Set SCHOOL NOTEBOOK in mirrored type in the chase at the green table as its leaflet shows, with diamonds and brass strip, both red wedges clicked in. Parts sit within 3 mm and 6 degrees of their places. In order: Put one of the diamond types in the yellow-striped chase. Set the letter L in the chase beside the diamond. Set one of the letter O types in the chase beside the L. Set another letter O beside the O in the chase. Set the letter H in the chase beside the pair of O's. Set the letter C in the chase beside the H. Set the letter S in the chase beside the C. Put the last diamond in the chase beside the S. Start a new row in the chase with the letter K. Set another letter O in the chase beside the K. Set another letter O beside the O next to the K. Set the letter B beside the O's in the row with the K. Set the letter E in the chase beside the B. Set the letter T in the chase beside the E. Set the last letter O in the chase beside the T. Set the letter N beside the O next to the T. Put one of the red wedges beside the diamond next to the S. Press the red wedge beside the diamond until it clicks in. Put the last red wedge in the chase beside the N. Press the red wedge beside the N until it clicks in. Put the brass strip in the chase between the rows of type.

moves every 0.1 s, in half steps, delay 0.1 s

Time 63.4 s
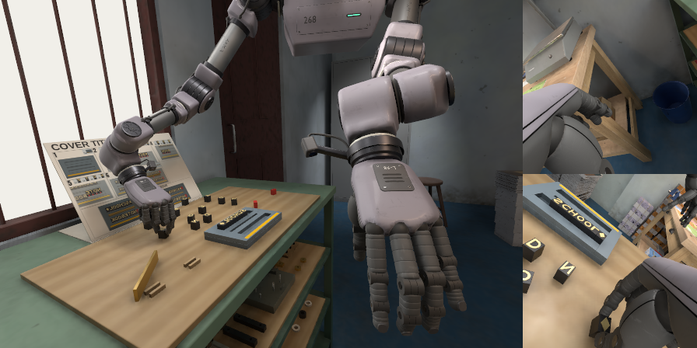C512 R430565393499600500587501451005t514532624i522560625m505544570r489540562l473538556e444478463 L527549311500600500512500599096t515512623i526395624m505394625r484394622l460398603e575473399

R508444504t503512497m500500497r500501497l500501498
R531450514500504500500
R557466525499506498500t504512497m500500497r500501498l500501498
R581484537499506498500
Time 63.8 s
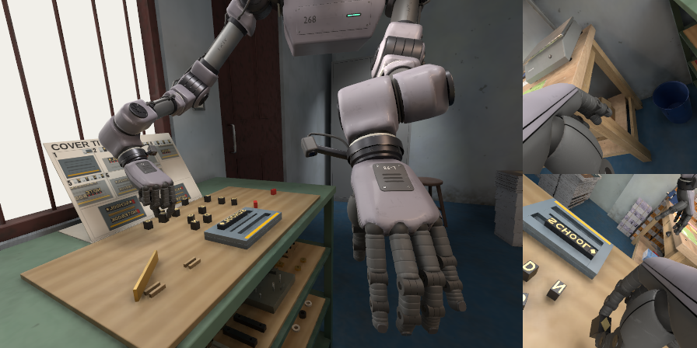C512 R433554395499600500587501450005t513532624i522560625m505544566r488541558l473539554e439473472 L526549311500600500512500599096t515512623i526395624m505394625r484394622l460398603e575473399

R594494542499508498500
R601500544500510497500m500501498r500501499l500501499
R605502546500510497500
R602502545500508500500
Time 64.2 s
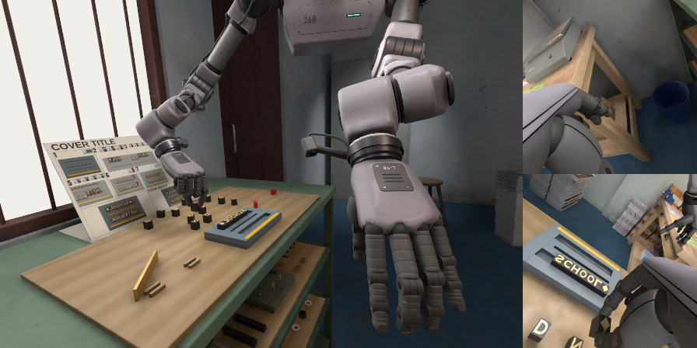C512 R453552404499600500583501445006t514532624i522560625m505544564r488541557l472539552e442471488 L526549311500600500512500599096t515512623i526395624m505394625r484394622l460398603e575473399

R599504545500508500500r500501499l500501499
R591514541499508498500
R579522535499508498500
R555520523
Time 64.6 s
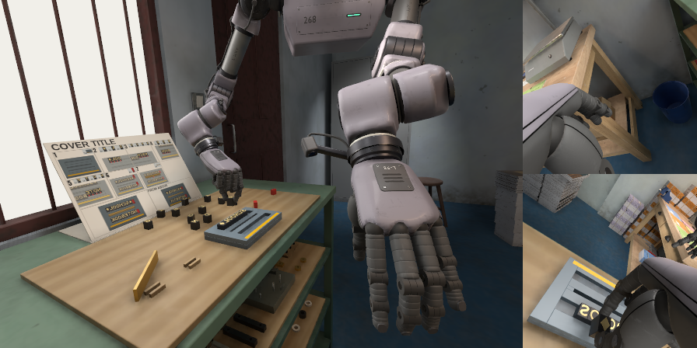C512 R474554414500600500579500439006t514532624i522560625m505545563r488543556l472540551e460477501 L526549311500600500512500599096t515512623i526395624m505394625r484394622l460398603e575473399

R528514511
R507508502
hold
R500500500
